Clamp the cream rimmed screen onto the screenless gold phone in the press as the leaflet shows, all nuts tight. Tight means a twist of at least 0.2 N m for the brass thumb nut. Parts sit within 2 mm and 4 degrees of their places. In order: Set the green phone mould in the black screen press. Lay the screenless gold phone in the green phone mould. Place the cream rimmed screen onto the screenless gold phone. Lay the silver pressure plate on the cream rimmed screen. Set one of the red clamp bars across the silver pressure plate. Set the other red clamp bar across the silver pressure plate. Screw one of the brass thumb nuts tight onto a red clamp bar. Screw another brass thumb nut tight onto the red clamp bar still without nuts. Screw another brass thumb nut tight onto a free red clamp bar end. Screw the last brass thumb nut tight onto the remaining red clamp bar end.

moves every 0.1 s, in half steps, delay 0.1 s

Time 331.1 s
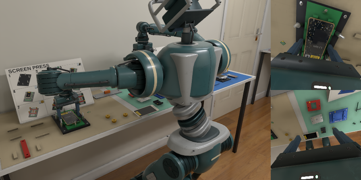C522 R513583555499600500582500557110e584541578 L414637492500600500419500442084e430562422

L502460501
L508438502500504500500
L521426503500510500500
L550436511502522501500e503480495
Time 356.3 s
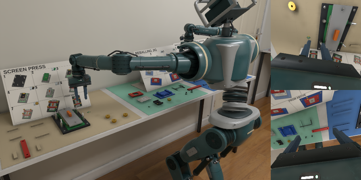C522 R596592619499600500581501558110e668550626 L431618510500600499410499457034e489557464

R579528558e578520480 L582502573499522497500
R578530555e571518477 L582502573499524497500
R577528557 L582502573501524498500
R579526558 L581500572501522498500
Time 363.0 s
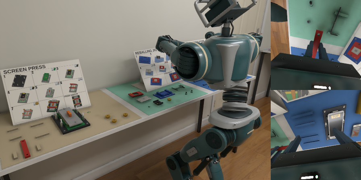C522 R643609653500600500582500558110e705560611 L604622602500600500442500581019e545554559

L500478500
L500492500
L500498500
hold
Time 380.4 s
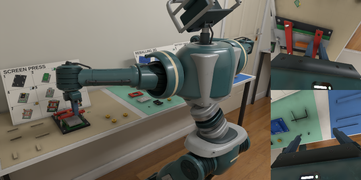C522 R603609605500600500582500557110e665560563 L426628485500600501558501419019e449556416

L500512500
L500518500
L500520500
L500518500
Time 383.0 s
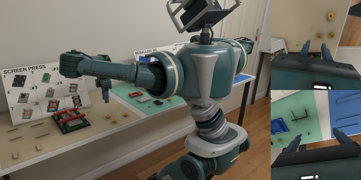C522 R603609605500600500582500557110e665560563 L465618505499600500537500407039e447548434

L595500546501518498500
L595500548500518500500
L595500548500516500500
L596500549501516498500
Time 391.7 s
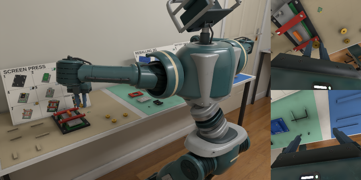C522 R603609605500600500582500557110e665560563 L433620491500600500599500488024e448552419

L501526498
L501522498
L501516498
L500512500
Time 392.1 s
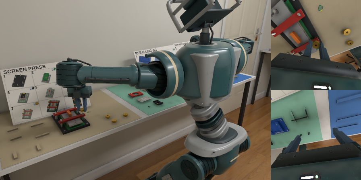C522 R603609605500600500582500557110e665560563 L433626490500600500599500488024e448554419

L500508500
L500508500
L500510500
L500508500
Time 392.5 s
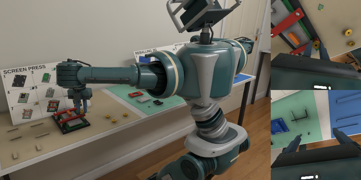C522 R603609605500600500582500557110e665560563 L433628490500600500599500488024e448554419

hold
hold
L500502500500550500500
L500502500500598500500
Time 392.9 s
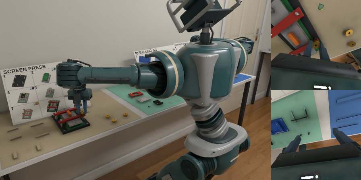C522 R603609605500600500582500557110e665560563 L433629490500600500599500483024e448554419

L500502500500616500500
L502502501500618500500e500500500
L502502501500616500500
L502502501500618500500
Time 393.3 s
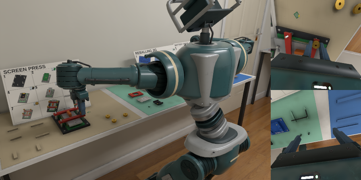C522 R603609605500600500582500557110e665560563 L433629490500600501550501414024e448555419

L503502499500618500500e501496498
L503502499500616500500
L503502499500616500500
L503502499500616500500
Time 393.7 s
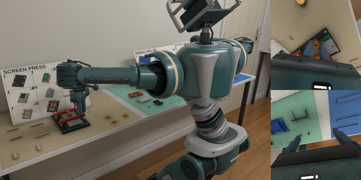C522 R603609605500600500582500557110e665560563 L433629490500600501464501407024e448555419

L502502496500616500500
L502502496500616500500e501498498
L502502496500616500500
L502502496500616500500
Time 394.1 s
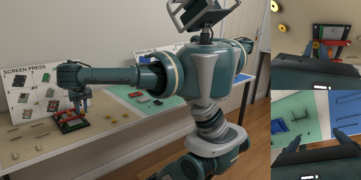C522 R604609605500600500582500557110e665560563 L433629491500600501405500469024e448555419

L500502496499618502500
L500502496499618502500e500500500
L500502496499616502500
L499502497499616502500
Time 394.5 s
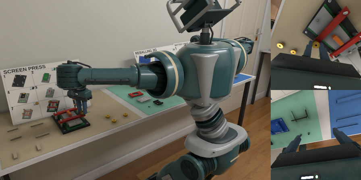C522 R603609605500600500582500557110e665560563 L433629490500600501417499555024e448556419

L497502496499616502500
L497502496499616502500e501496498
L497502496499616502500
L496502498499616502500
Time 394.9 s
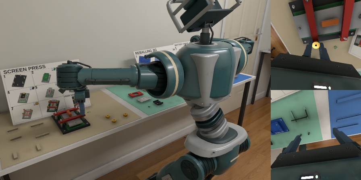C522 R604609605500600500582500557110e665560563 L433629490500600501490499600024e448556419

L496500498499618502500
L498500499499616502500e500498500
L498500499499616502500
L498500499500608500500
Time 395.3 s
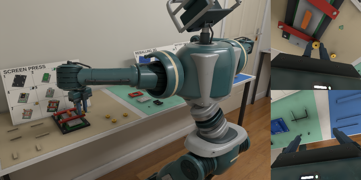C522 R603609605500600500582500557110e665560563 L433629490500600500571500570024e448556419

L497500501500568500500
hold
hold
hold
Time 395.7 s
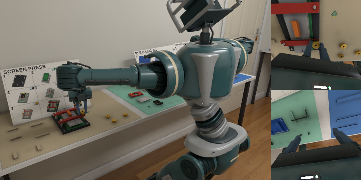C522 R603609605500600500582500557110e665560563 L433629490500600500594500535024e448556419

L499500502502500501510
L499500502502500501509
hold
hold
L501500498500472500500
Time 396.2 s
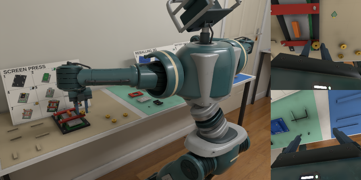C522 R603609605500600500582500557110e665560563 L433629490500600501594500535033e448556419

L501500498500424500500e500492504
L500502500498394499500
L499500502500386500500
L500500500500382500500
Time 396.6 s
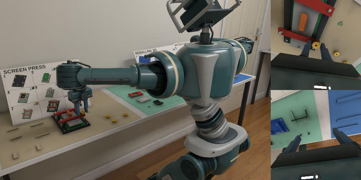C522 R604609605500600500582500557110e665560563 L433629490500600501566500575033e448555419

L500500500500382500500
L500500500500382500500e501494498
L500500500500384500500
L500498500500384500500
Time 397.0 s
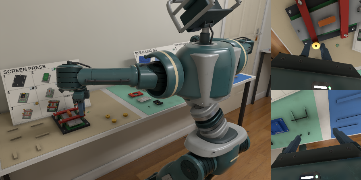C522 R603609605500600500582500557110e665560563 L433629490500600500482500598033e448555419

L500500500500382500500
L500500500502382501500
L500500500502382501500e501496498
L500500500500382500500
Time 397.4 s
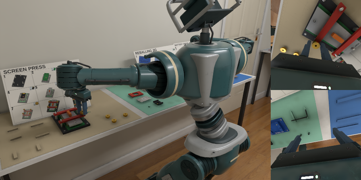C522 R603609605500600500582500557110e665560563 L433629490500600501412499548033e448556419

L500500500500384500500
L500500500500384500500
L500500500500382500500e501494498
L500500500500384500500
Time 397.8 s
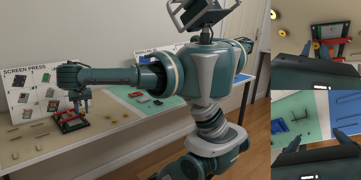C522 R603609605500600500582500557110e665560563 L433629490500600500408500461033e448556419

L500500500500382500500
L500500500500382500500
L500500500500382500500e501494498
L500500500500398500500
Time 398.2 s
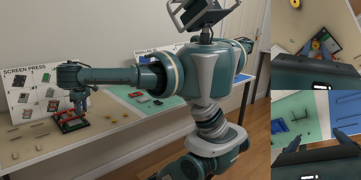C522 R603609605500600500582500557110e665560563 L433629490500600500473500404033e448555419

L500498500500422500500
L500500500500450500487
L500500500500478500500
hold
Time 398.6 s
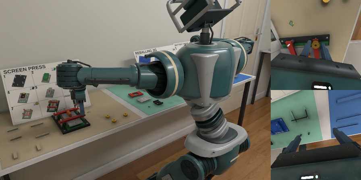C522 R603609605500600500582500557110e665560563 L433629490500600500533501406030e448555419

hold
L501500498500526500500
L501500498500572500494
L501500498500602500500
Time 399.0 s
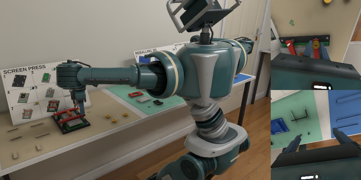C522 R603609605500600500582500557110e665560563 L433629490500600501528501404024e448555419

L501500498500612500500e500498500
L501500498500612500500
L501500498500612500500
L501500498500612500500
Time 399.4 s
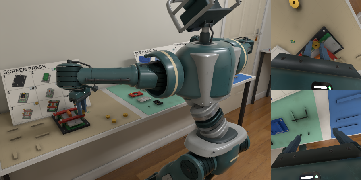C522 R603609605500600500582500557110e665560563 L433629490500600501450501413024e448555419

L501500498499614502500e501498498
L501500498499614502500
L501500498500614500500
L501500498498612499500e500498500
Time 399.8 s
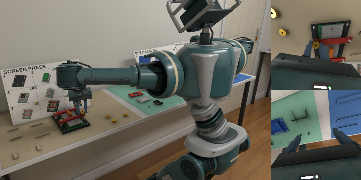C522 R603609605500600500582500557110e665560563 L433629490500600501402500481024e448555419

L499500497497612501500
L499500497500614500500
L499500497500614500500
L499500497499612502500e501496498
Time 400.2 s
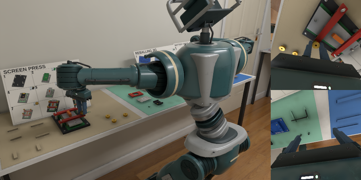C522 R603609605500600500582500557110e665560563 L433629490500600501422499562024e448556419

L499500497499612502500
L498500499500610500500
L498500499500612500500
L498500499499612502500e501496498
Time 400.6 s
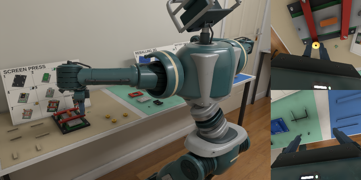C522 R603609605500600500582500557110e665560563 L433629490500600501496499600024e448556419

L498500499499612502500
L498500499500612500500
L498500499500612500500
L500500500499586502500
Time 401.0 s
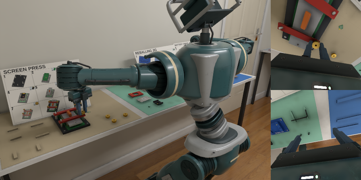C522 R603609605500600500582500557110e665560563 L433629490500600501573499569024e448556419

L500500500500540500500e500496500
L500500500500510500500
hold
hold
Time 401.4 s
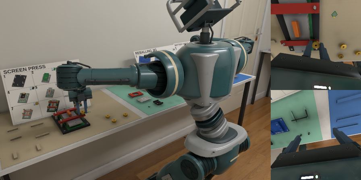C522 R603609605500600500582500557110e665560563 L433629490500600501593500535024e448556419

L500500500500500500510
L500500500500500500509
hold
hold
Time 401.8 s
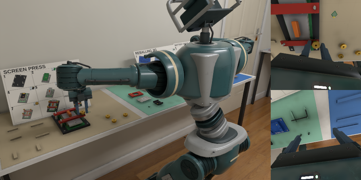C522 R603609605500600500582500557110e665560563 L433629490500600501594500535033e448556419

L500500500500472500500
L500498500500426500500
L500500500500394500500
L500500500500384500500e500494504
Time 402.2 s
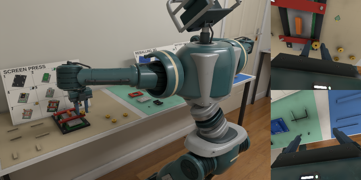C522 R603609605500600500582500557110e665560563 L433629490500600501581500559033e448556419

L500500500500382500500
L500498500500382500500
L501500498500382500500
L500500500500382500500e500498500
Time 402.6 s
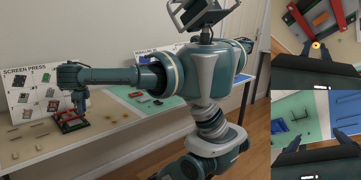C522 R604609605500600500582500557110e665560563 L433629490500600500505500600033e448556419

L500502500500384500500
L499500502500384500500
L500500500500384500500e501496498
L500500500500384500500
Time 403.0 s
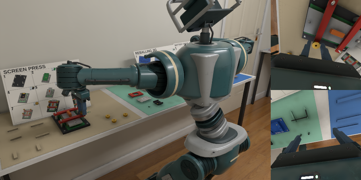C522 R603609605500600500582500557110e665560563 L433629490500600500425500566033e448556419

L500500500500382500500
L500500500500382500500
L500500500500382500500e501494498
L500500500500384500500
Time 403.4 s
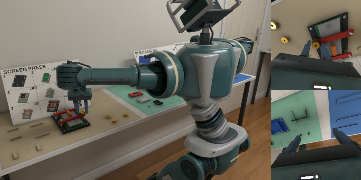C522 R603609605500600500582500557110e665560563 L433629490500600501402500482033e448556419

L500500500499384502500
L500500500500382500500
L500500500500384500500e501494498
L500500500500382500500
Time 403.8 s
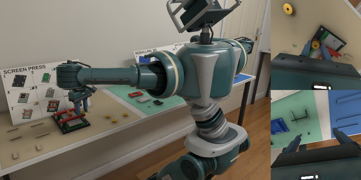C522 R603609605500600500582500557110e665560563 L433629490500600501452500412033e448555419

L499498502500396500500
L500500500500420500500
L500500500500450500487
L500500500500478500500
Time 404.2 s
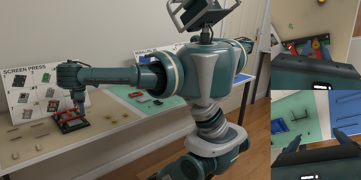C522 R603609605500600500582500557110e665560563 L433629490500600501527501404033e448555419

hold
hold
L501500498500528500500
L501500498500572500494
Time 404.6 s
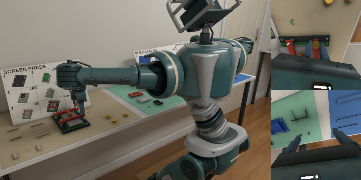C522 R603609605500600500582500557110e665560563 L433629490500600501536501407024e448555419

L501500498500602500500e500498500
L501500498500612500500
L501500498500612500500
L501500498500610500500
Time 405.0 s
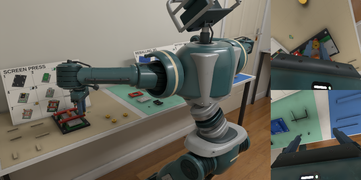C522 R603609605500600500582500557110e665560563 L433629490500600501469501405024e448555419

L501500498500612500500e501498498
L501500498500612500500
L501500498500612500500
L501500498500612500500e501496498
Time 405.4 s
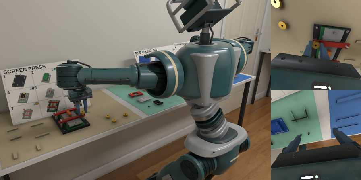C522 R603609605500600500582500557110e665560563 L433629490500600501408500461024e448555419

L501500498500612500500
L501500498499612502500
L499500497499612502500
L499500497500612500500
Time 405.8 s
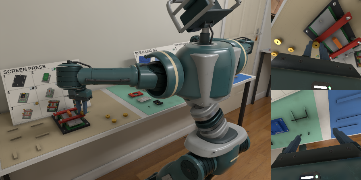C522 R603609605500600500582500557110e665560563 L433629490500600501410500544024e448555419

L499500497500612500500e501496498
L499500497500612500500
L498500499500612500500
L498500499500610500500
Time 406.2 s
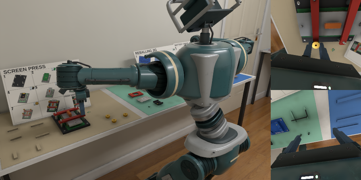C522 R603609605500600500582500557110e665560563 L433629490500600501475499597024e448556419

L498500499500612500500
L498500499499612502500e501494498
L498500499500612500500
L500500500500612500500
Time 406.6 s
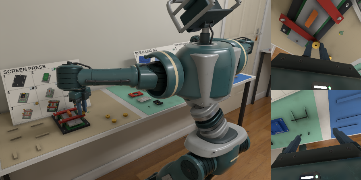C522 R603609605500600500582500557110e665560563 L433629490500600501556499583024e448556419

L500500500500586500500
L500500500500540500500
L500500500500510500500
hold
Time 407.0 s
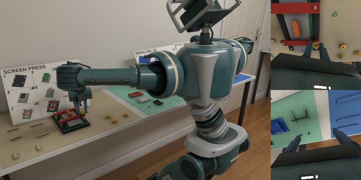C522 R603609605500600500582500557110e665560563 L433629490500600500593500536024e448556419

hold
L500500500500500500510
L500500500500500500509
hold
